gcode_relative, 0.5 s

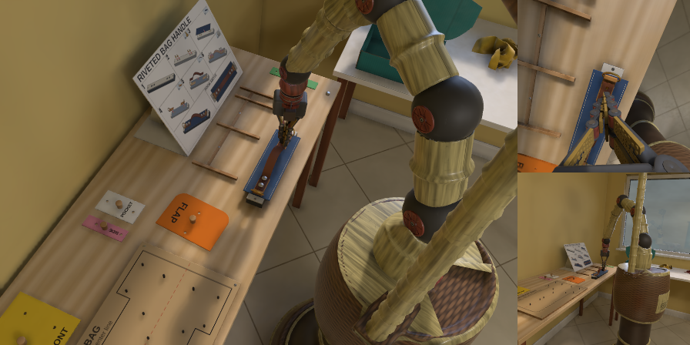R 532 -131 68, 0 0 -100, -72 -70 0, 0. Base. Camera -32 624 1172, 38 -45 -81, -69 -72 7

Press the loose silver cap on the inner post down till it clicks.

G91 G1 X-0.6 Y0.2 Z-10.2
